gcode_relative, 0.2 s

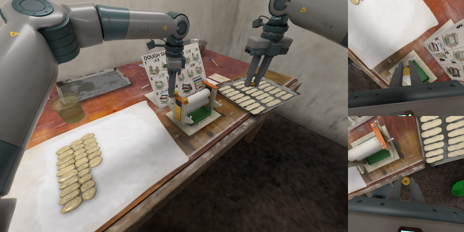R 646 -319 238, 0 0 -100, 9 -100 0, 26. L 670 12 176, 0 7 -100, 100 9 0, 19. Base. Head 0 42. Camera 139 -1 517, 74 0 -67, 0 -100 0

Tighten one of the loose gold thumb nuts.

T1 G91 G1 X0.0 Y0.0 Z0.0 A0.0 B0.0 C0.0 S0.1
T2 G91 G1 X-0.4 Y-0.5 Z0.2 A0.0 B0.1 C-0.2 S34.7
